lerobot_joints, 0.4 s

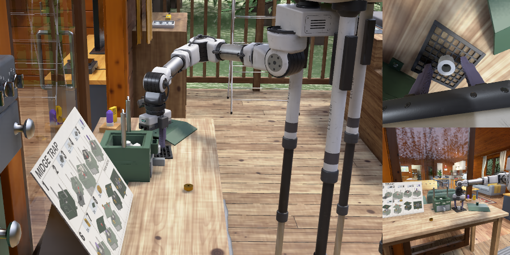R joints 61 89 -98 115 -95 83 -71, 680 -28 825, 0 0 -100, -81 -58 0, 55. Torso joints 627. Base. Camera 1023 1637 1504, -25 -91 -34, -96 27 1
{"j1.pos": 61.2, "j2.pos": 88.8, "j3.pos": -98.3, "j4.pos": 115.4, "j5.pos": -94.8, "j6.pos": 83.0, "j7.pos": -71.0, "grip.pos": 50, "t1.pos": 627.1, "forward.pos": 0.0, "left.pos": 0.0, "turn_left.pos": 0.0}

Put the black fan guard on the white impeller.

{"j1.pos": 61.2, "j2.pos": 88.9, "j3.pos": -98.3, "j4.pos": 115.4, "j5.pos": -94.7, "j6.pos": 83.0, "j7.pos": -71.0, "grip.pos": 14, "t1.pos": 627.2, "forward.pos": -0.2, "left.pos": 0.2, "turn_left.pos": 0.0}
